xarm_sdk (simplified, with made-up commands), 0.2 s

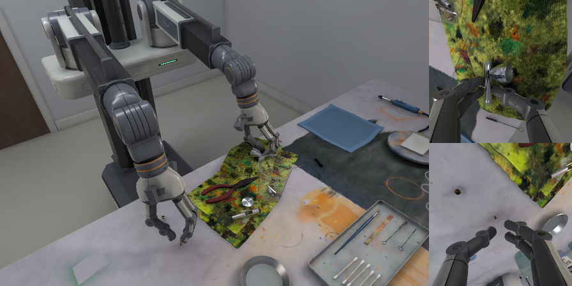R 831 -233 50, 37 1 -93, 62 74 26, 13, tips 0 -16 145, 12 14 147, -12 14 147. L 708 121 12, 32 10 -94, -90 -28 -33, 15, tips 0 -5 138, 12 -37 148, -12 -37 148. Camera 1149 -351 543, -65 44 -62, 59 81 -3
right.set_servo_cartesian([830.6, -232.7, 49.6, 164.4, 15.7, 135.6])
right.set_gripper_position(86)
right.move_thumb(0.0, -15.5, 145.4)
right.move_index(11.5, 14.4, 146.7)
right.move_middle(-11.5, 14.4, 146.7)
left.set_servo_cartesian([707.6, 120.6, 12.0, -160.5, 0.0, -72.6])
left.set_gripper_position(102)
left.move_thumb(0.0, -5.0, 137.8)
left.move_index(11.5, -37.3, 148.1)
left.move_middle(-11.5, -37.0, 148.3)

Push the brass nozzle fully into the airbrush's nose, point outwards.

right.set_gripper_position(88)
right.move_thumb(0.0, -15.2, 146.0)
right.move_index(11.5, 14.2, 146.9)
right.move_middle(-11.5, 14.2, 146.9)
left.set_servo_cartesian([707.7, 120.5, 12.1, -160.5, -0.1, -72.6])
left.set_gripper_position(93)
left.move_thumb(0.0, -4.8, 138.1)
left.move_index(11.5, -35.5, 146.8)
left.move_middle(-11.5, -35.5, 147.0)
